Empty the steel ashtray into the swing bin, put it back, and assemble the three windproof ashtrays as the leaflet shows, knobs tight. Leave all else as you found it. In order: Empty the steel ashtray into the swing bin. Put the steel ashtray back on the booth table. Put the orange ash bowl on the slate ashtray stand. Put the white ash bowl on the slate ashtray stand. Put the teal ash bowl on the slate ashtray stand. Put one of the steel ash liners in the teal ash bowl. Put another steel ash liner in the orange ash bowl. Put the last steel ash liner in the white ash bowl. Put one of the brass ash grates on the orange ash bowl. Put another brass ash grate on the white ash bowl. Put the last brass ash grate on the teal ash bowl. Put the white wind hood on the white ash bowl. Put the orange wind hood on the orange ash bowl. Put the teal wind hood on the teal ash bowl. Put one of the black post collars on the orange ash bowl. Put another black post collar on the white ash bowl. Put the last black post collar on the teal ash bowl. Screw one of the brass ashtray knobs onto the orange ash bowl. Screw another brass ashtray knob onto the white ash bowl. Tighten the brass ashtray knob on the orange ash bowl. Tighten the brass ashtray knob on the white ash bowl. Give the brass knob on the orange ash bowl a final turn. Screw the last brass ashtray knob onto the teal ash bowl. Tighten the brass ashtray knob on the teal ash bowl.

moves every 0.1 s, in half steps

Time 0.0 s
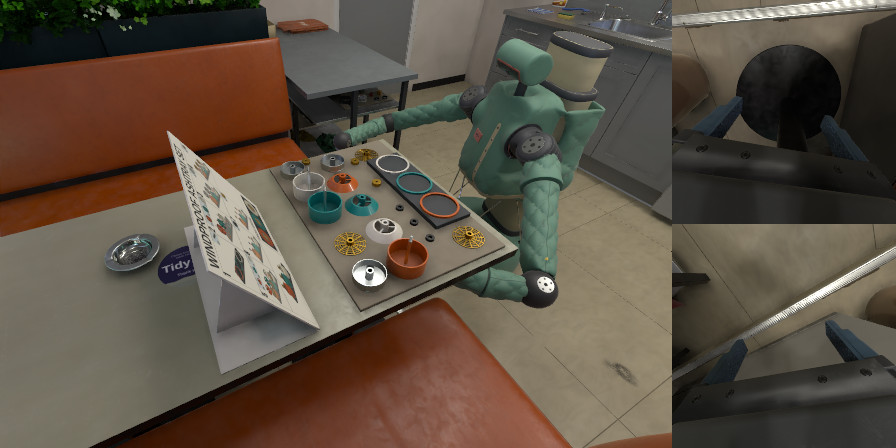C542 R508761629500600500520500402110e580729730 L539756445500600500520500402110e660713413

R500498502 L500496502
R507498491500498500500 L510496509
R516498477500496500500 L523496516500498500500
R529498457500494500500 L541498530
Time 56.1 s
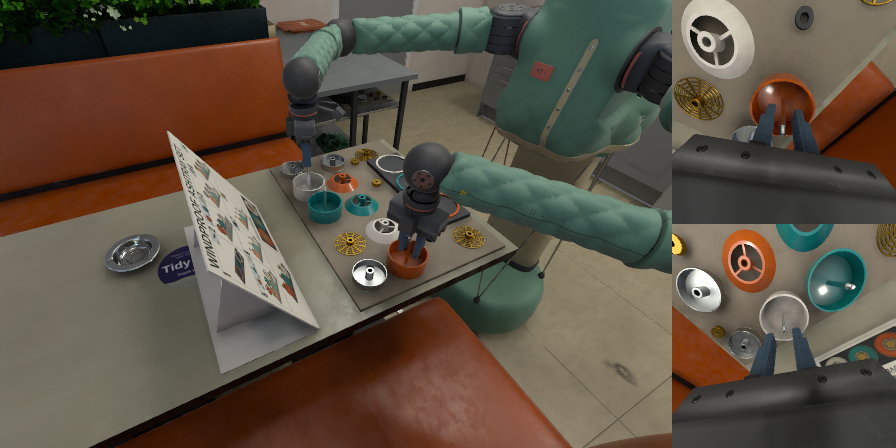C542 R481621444500600500509500400024e505574569 L541636378500600500576500435024e661590338

hold
hold
L502498502
L502494502
L503478504
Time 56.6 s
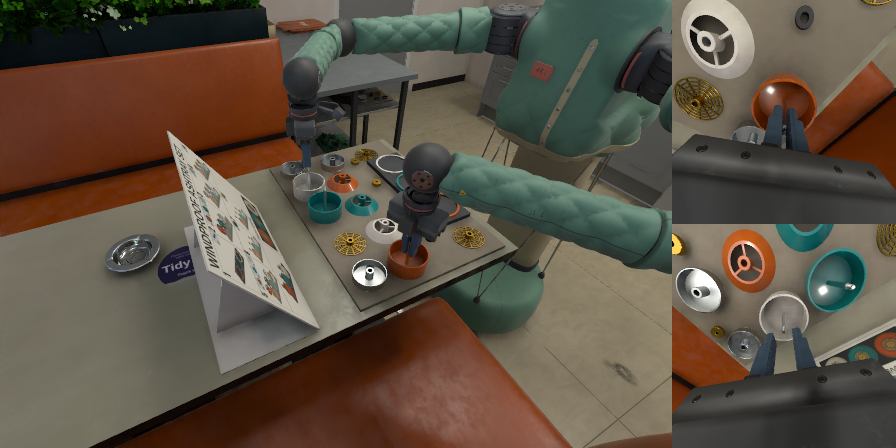C542 R481621444500600500509500400024e505574569 L541636378500600500576500435007e661590338

L506462509
L522454535
L539458565
L551464587e498496500
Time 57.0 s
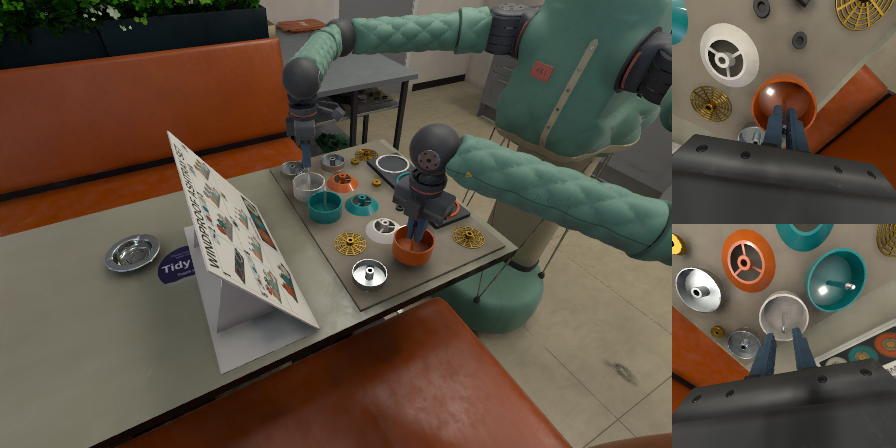C542 R481621444500600500509500400024e505574569 L544629382500600500576500435007e662588338

L554470596e496496501
L554474596
L556480596
L557480598
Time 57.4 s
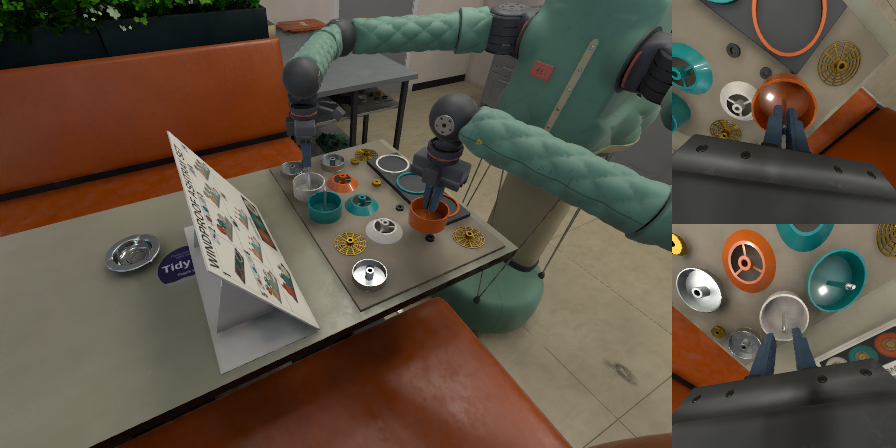C542 R481621444500600500509500400024e505574569 L556623404500600500576500435007e662587338

L554482596
L549484587
L540486570e481500507
L531490552e484480503
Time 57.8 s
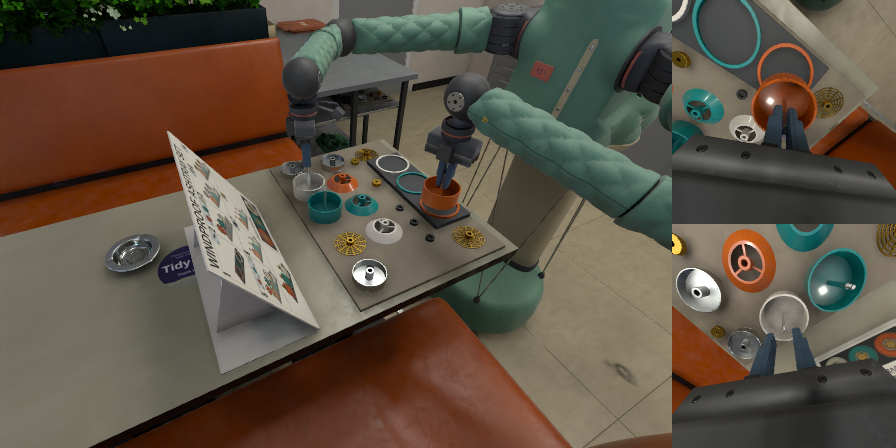C542 R481621444500600500510500400024e505574569 L566620421500600500576500435007e659588339

L525492540e489464498
L516494524e492474499
L507494507e496490501
hold
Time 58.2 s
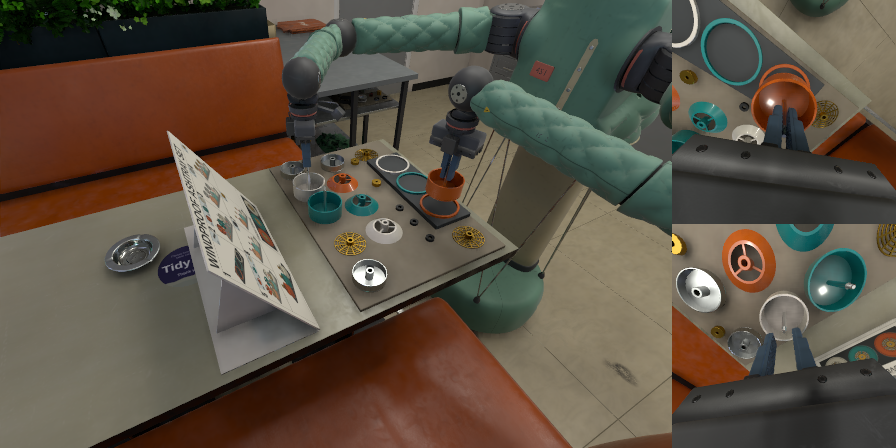C542 R481621444500600500510500400024e505574569 L570619426500600500576500435007e658582338

hold
hold
hold
hold
R504534499 L504524501
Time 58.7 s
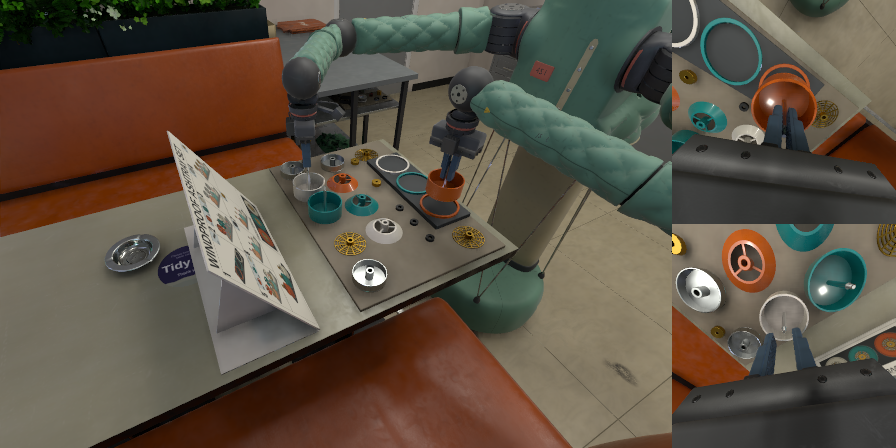C542 R481621444500600500509500400024e505574569 L570620426500600500576500435007e658582338

R506568499 L506548501
R506570499 L504552501
R504544499 L502538500
R504520499 L502524502
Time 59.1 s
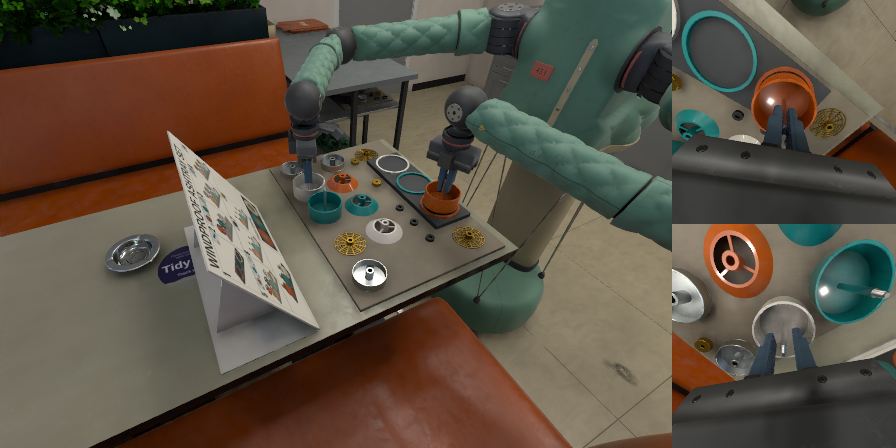C542 R481634444500600500509500400024e505580569 L570629426500600500576500435007e659587339

R504508501 L504514501
L504506501
hold
hold
R502498500500500500476
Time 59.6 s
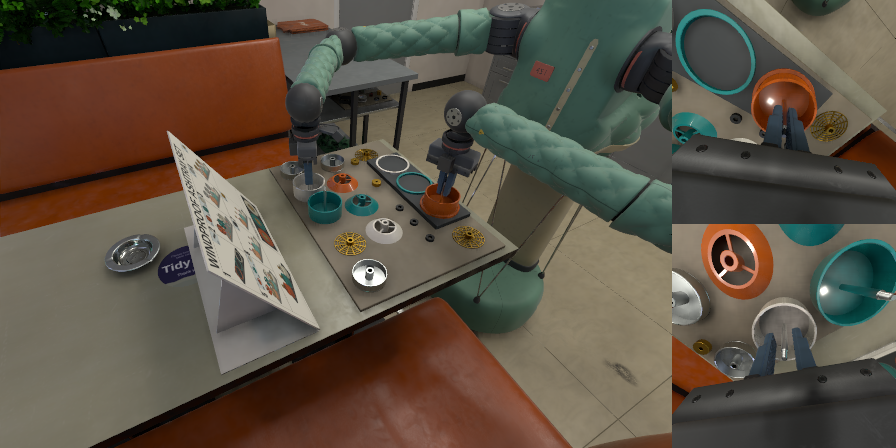C542 R482635444500600500509500400024e506581569 L570632426500600500576500435007e659589339

hold
R502496500
hold
hold
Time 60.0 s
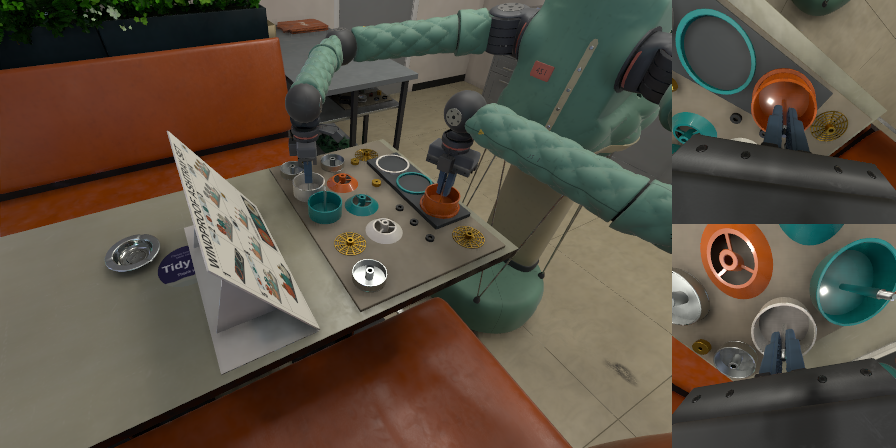C542 R482635444500600500509500400007e506581569 L570632426500600500576500435007e659589339

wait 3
R504480499 L502498500500500500517
R509462503
R527446514
R551444526 L504494499
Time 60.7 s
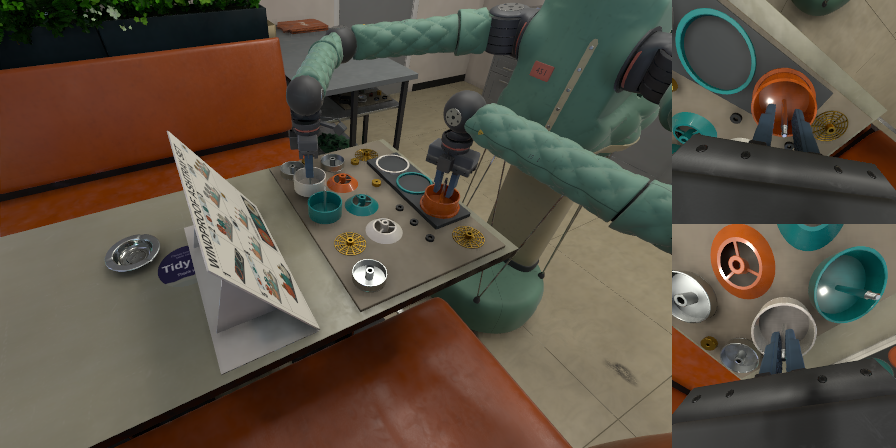C542 R484630445500600500509500400007e505579571 L570632426500600500576500435024e659589339

R573450539 L504478501
R586464543e502490534 L502458502
R591474548 L502438502
R591480548 L500424500
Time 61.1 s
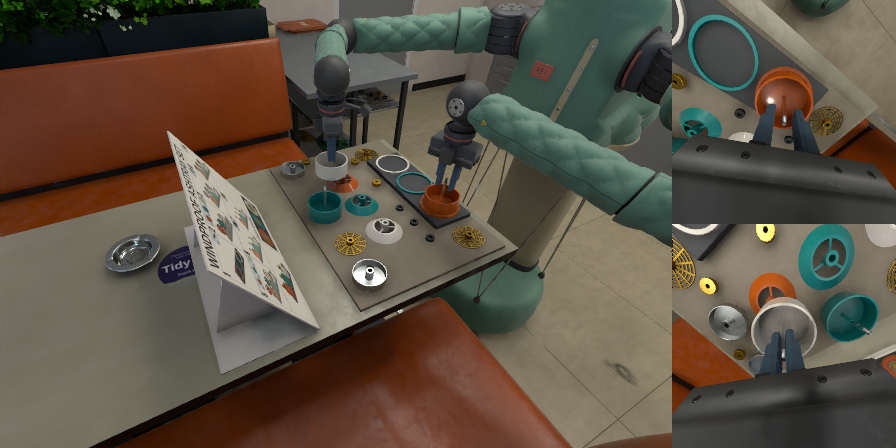C542 R499622453500600499509499400007e506576580 L570625427500600500576500435024e658585339

R593486549 L483416497
R593488547 L461424496e460460513
R595490547 L428452494e446472519
R593492547e504496526 L401486492
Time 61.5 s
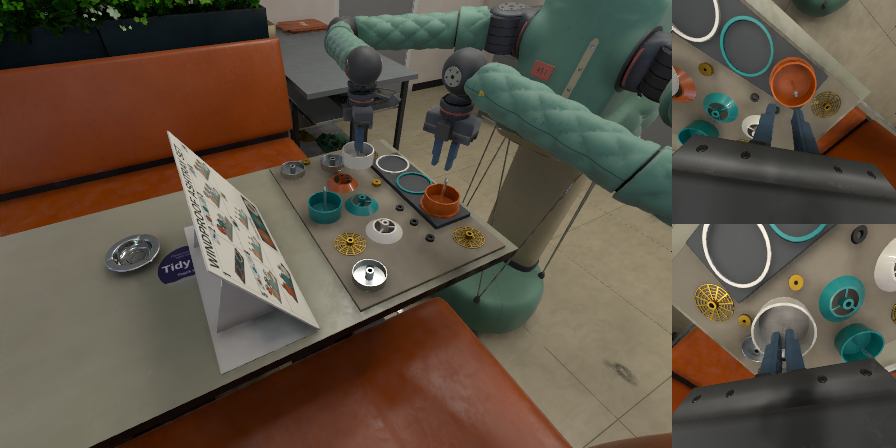C542 R518620463500600499509500400007e508576589 L562610426500600500576500435024e651577341

R593494547 L387508490
R591494546 L385514491
R582494541 L387516490
R568496531 L387518490
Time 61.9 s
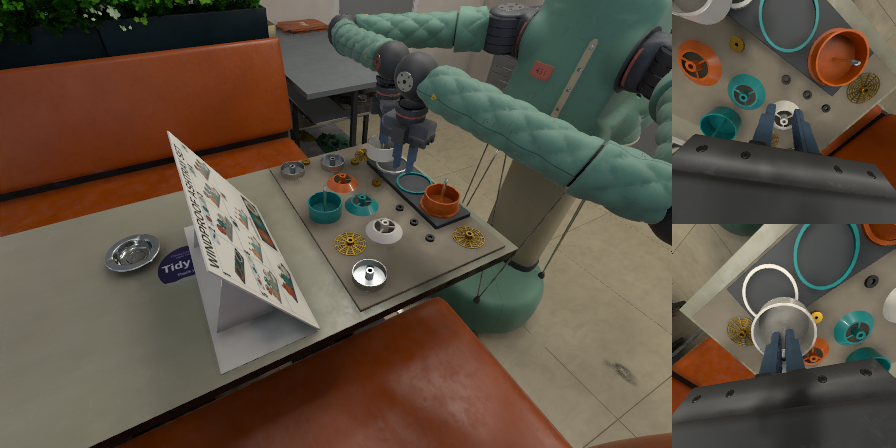C542 R536619472500600500510500400007e509576594 L538613425501600500576499435024e637578349

R553496524 L387518488e425504551
R542498519 L387520488e424502555
R524496510 L387518488e425500559
L389520492
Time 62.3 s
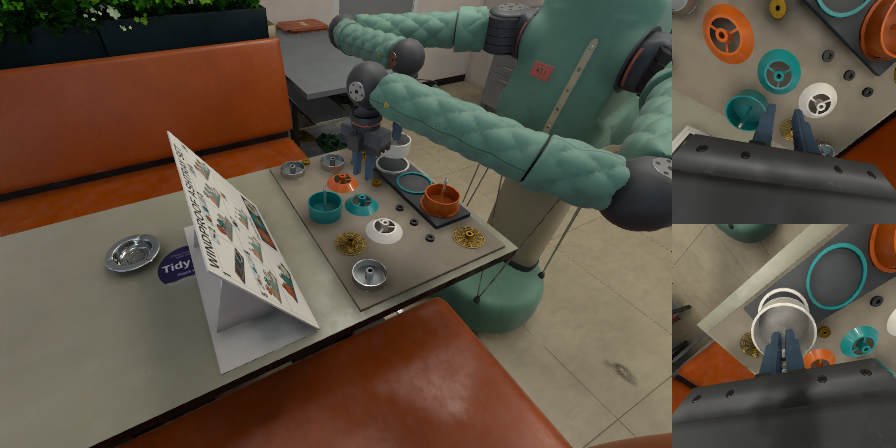C542 R545619476500600500509500400007e509576596 L514617423501600500576499435024e622577360

R502496500 L405516491
L424514492
L442510493
L459508495
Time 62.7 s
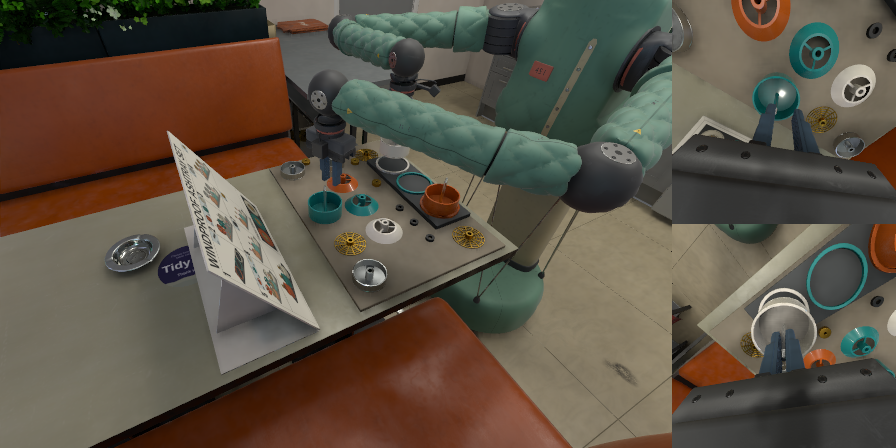C542 R544619476500600500509500400007e509576596 L496621422501600500576499435024e611577370

L479504497
hold
L502496500
hold
hold
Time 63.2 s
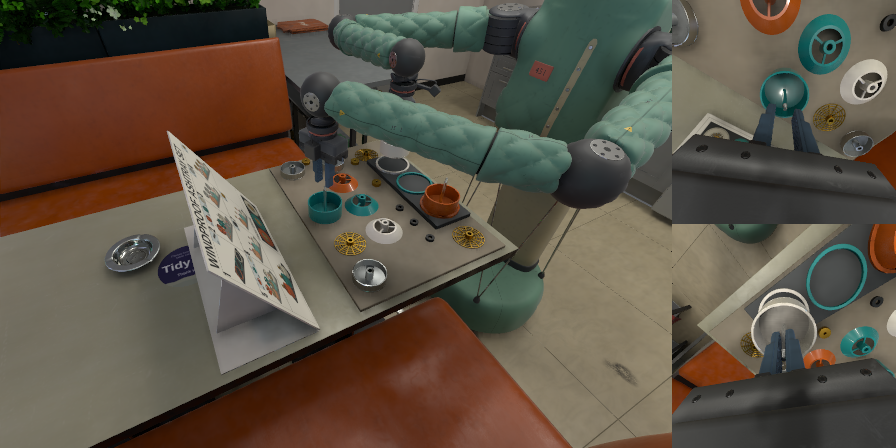C542 R544619476500600500509500400007e509576596 L493621422500600500576500435024e609577372

hold
hold
R504524499 L504534499
R504550499 L506568499e496538511
R504552499 L506570499
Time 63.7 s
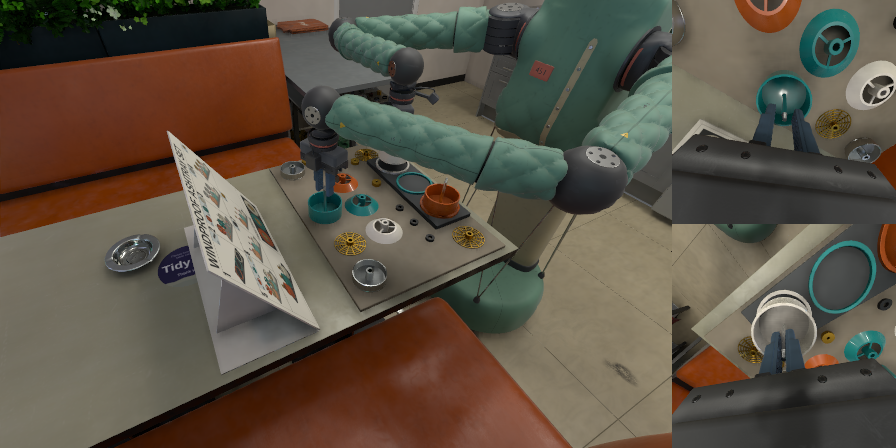C542 R545626476500600500509500400007e510578596 L493630422501600500576500435024e610581372

R502538500 L502546500
R504524499500502502500 L502522502
R504516501 L504508501
R504506499500500500500
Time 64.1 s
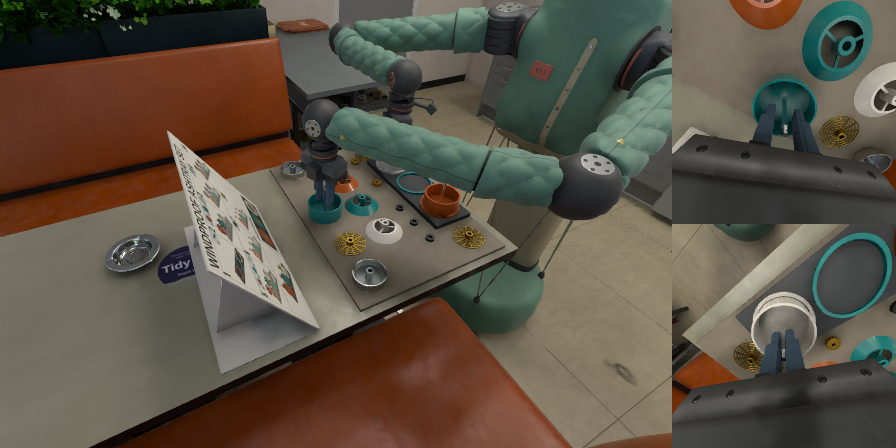C542 R545631476500600500509500400007e510581596 L493635422500600500576500435024e610584372

hold
hold
L502498500500502500476
hold
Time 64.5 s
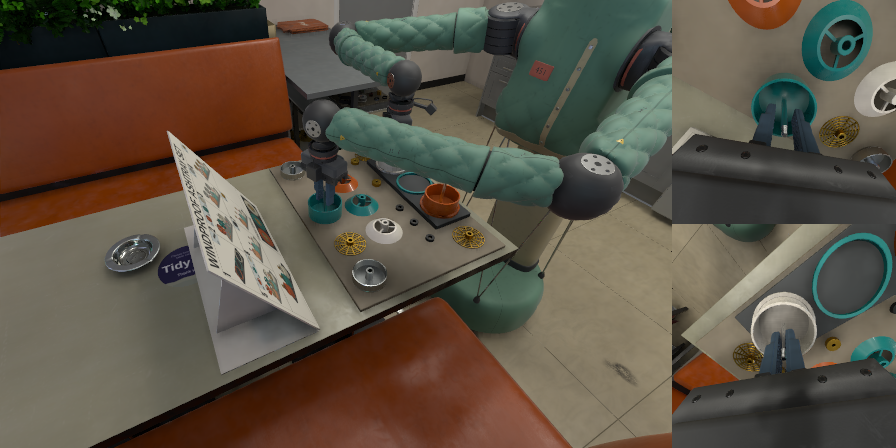C542 R544632476500600500509500400007e510582597 L493636422501600500575500434018e610584373

L502496500500500502500
R504496499
hold
hold
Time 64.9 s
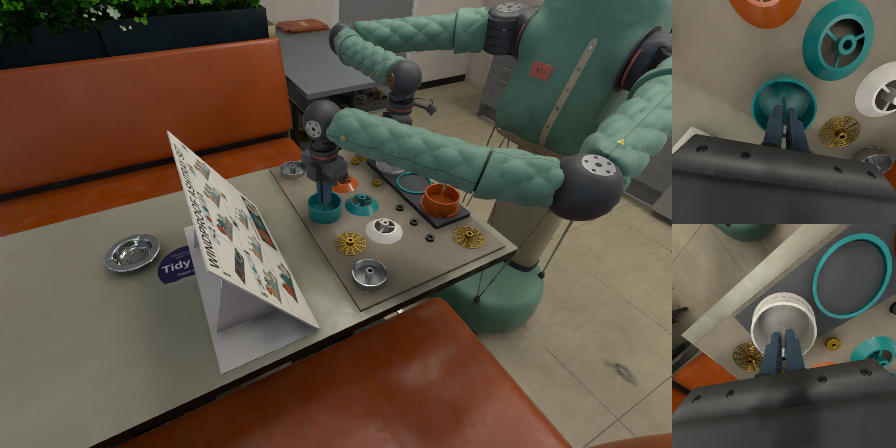C542 R545631476500600500509500400007e510582596 L493636422500600500576500435007e610584372

R502496500500500500517 L504480501
L509462503
L528446512
R502496500 L553444524e512482484
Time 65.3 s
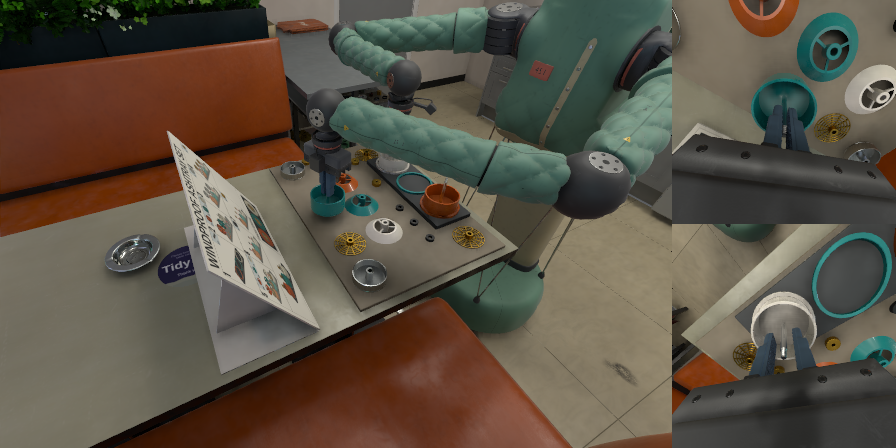C542 R544631476500600500509500400024e510582597 L497629424499600500576500435007e611582371

R491490497 L575450534e524488474
R475484496 L587462538e526496473
R452484494 L592476542e530504473
R436488492e501488504 L592482544
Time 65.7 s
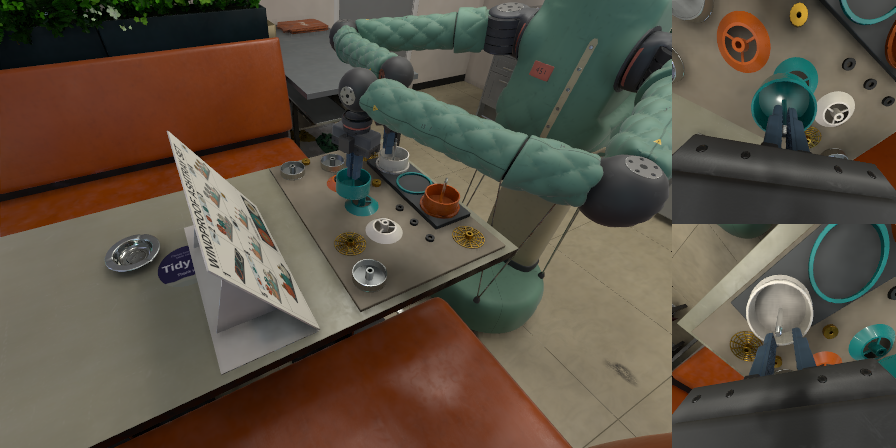C542 R537629475500600500509500400024e510580598 L514622431499600500576501435007e619579363

R417492491 L595488545
R403494490500500502510 L597488545
R393496489 L597490547
R394498487 L597490545
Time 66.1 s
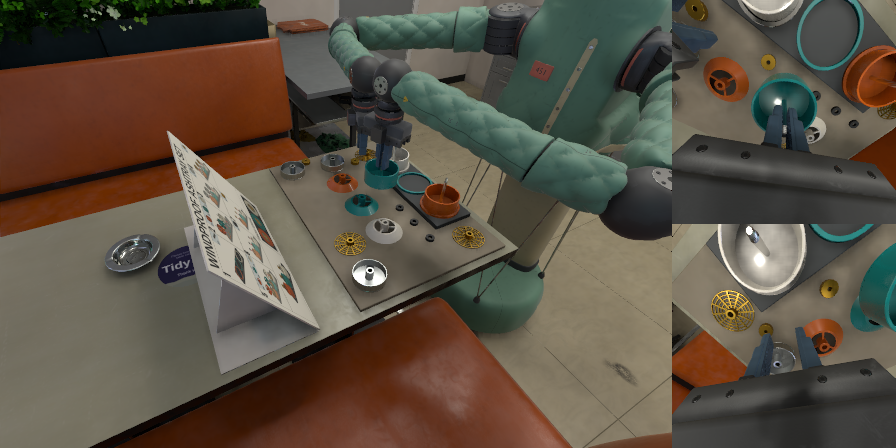C542 R519629474500600500509500400033e510579599 L531620439499600500576501435007e626581357

R394498487 L597492545
R396500487e495498481 L594494543e522510486
R397500489 L581496539e516506489
R395500489 L568498533
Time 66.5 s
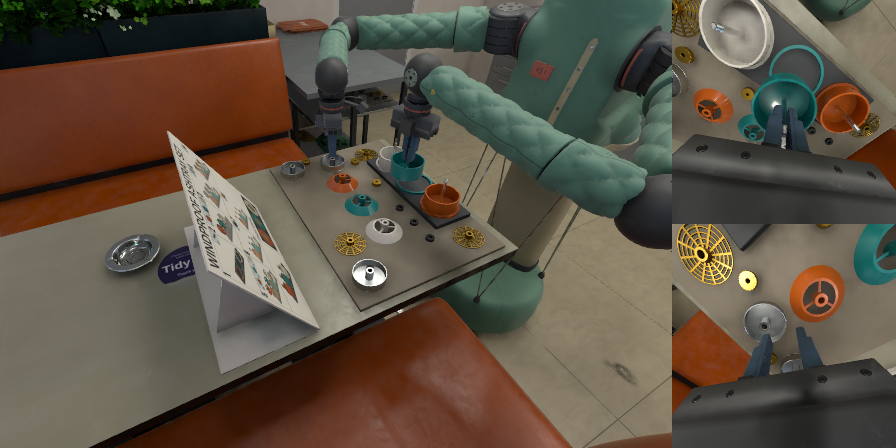C542 R495629472500600500509500400034e510578598 L550619448499600500576501435007e631582353

R394502487 L555498525
R398502486 L541498517
R413502488 L524498510
R430502491e492498465
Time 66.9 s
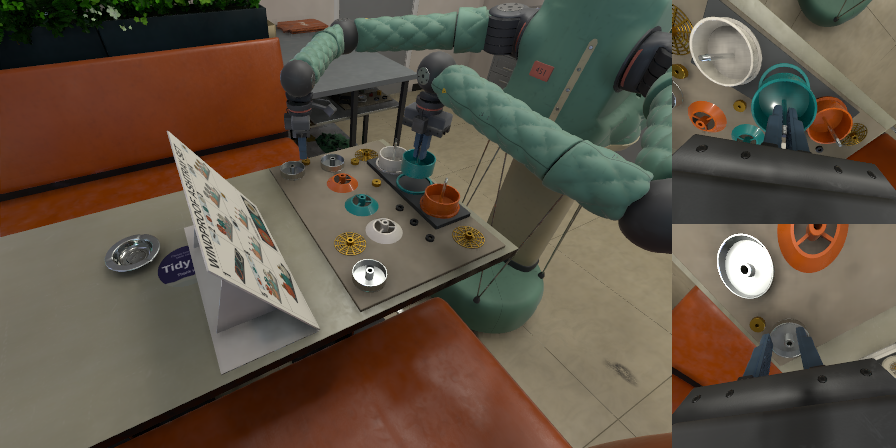C542 R474631470500600500509500400034e509578593 L557620451500600500576500435007e633583352

R446500493e495502468 L504496501
R461498494e495504470
R481498497
R496498499
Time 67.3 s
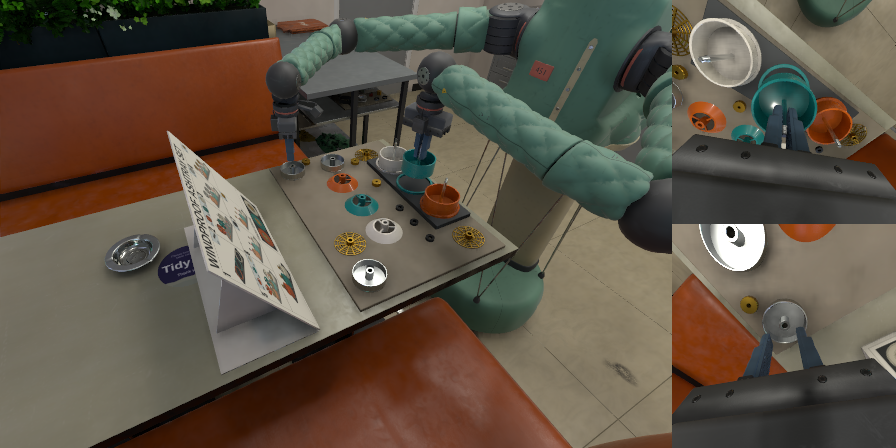C542 R467631469500600500509500400034e508578590 L557620451500600500576500435007e633583352

hold
hold
hold
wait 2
R506528499 L502524500
